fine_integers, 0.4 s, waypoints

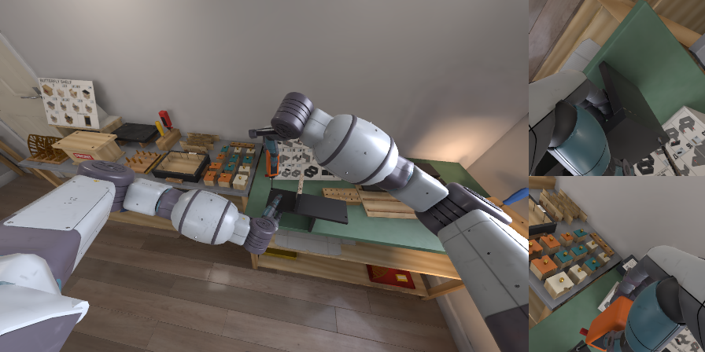R 642 76 339, 3 0 -100, 94 35 2, 35, tips 18 30 152, 30 85 154, 5 87 155. L 594 30 126, 96 -29 0, 0 0 100, 50, tips 21 -23 154, 30 -93 154, 6 -94 154. Base. Camera 126 14 756, 70 12 -71, 17 -99 0
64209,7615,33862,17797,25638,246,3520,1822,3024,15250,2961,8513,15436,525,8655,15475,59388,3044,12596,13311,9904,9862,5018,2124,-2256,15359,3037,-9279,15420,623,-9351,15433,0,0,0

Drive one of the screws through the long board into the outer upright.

64343,7533,32377,17928,25600,117,2010,2452,6985,13875,2964,6059,14663,589,6952,14938,59557,3052,12515,13320,9915,9853,5045,2159,-2252,15327,3036,-9199,15439,624,-9355,15429,-2,-5,0
